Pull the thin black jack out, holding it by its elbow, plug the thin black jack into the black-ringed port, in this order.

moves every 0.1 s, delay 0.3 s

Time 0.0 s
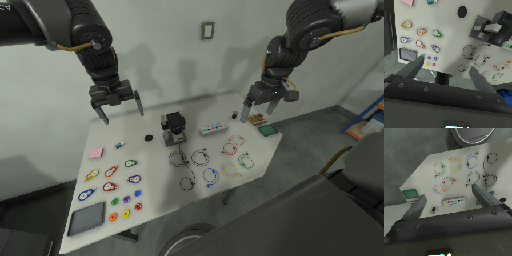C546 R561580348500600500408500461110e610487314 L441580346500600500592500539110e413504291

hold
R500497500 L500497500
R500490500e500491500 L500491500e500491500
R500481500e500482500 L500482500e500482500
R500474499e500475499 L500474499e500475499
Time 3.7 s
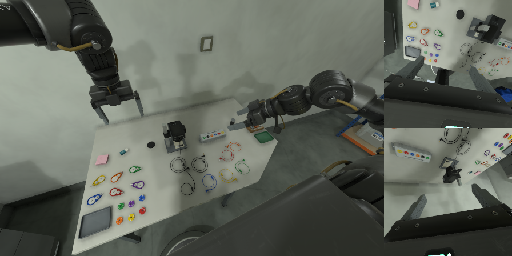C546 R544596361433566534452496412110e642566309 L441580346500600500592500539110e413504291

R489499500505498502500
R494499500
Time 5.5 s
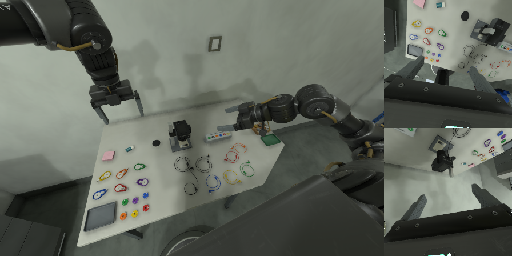C546 R535596362426555537458505409110e638577311 L441580346500600500592500539110e413504291

R499509505504499497500
R497516508507498495500
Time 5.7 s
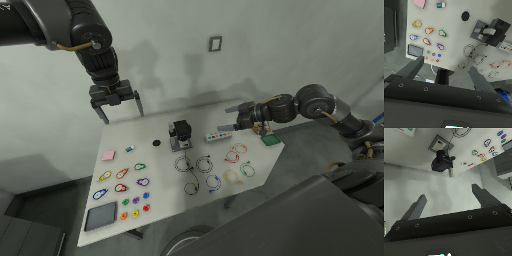C546 R535596362426556537458505409110e639577311 L441580346500600500592500539110e414504291

R494523511509497492500
R492530512512496489500e486519509
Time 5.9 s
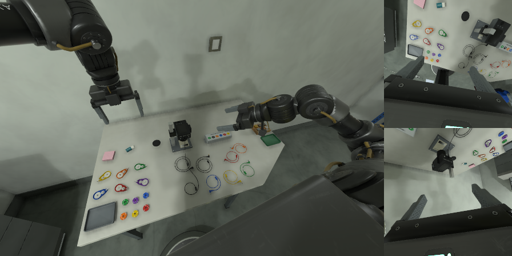C546 R535597363426556538458506409110e638577311 L441580346500600500592500539110e413504291

R489536513514494486500e482522512
R486542512517491482500e477525514
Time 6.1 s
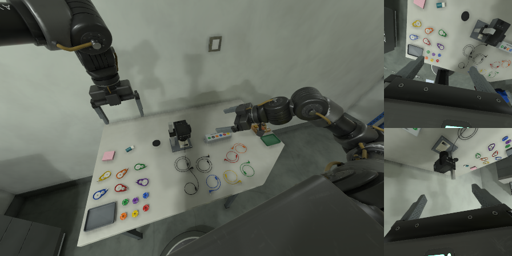C546 R534600365428557540460513409110e637580312 L441580346500600500592500539110e413504291

R481546511519488478500e471527517
R477548508520485474500e466526520
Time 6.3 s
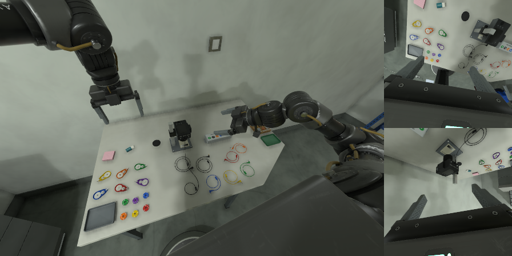C546 R532607367431559542465524409110e634584313 L441580346500600500592500539110e413504291

R473548505521482471500e462524523
R471547501523478468500e459522523
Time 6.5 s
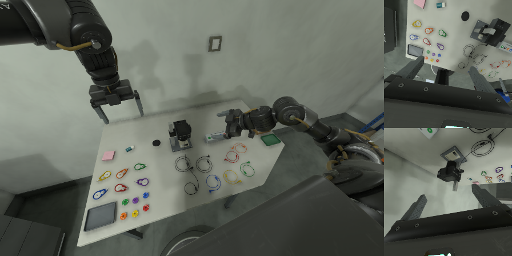C546 R529615370436562545475538411110e630589316 L441580346500600500592500539110e413504291

R469543498524475465500e456520525
R469537497525472463500e453515525
